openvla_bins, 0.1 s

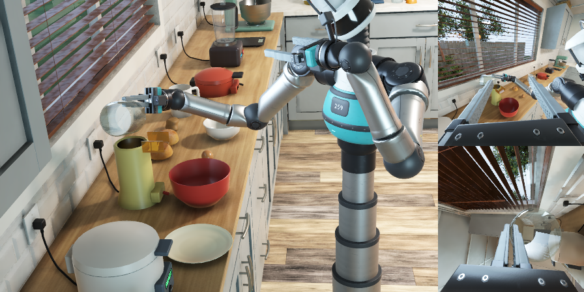R -276 -132 1937, -60 9 -80, 2 100 10, 7. L 155 -238 1553, -59 -23 77, 78 -40 48, 80. Camera 1011, -7 -91 -41

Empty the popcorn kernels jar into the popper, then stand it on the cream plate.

132 131 118 141 124 125 0 128 128 128 128 128 128 255
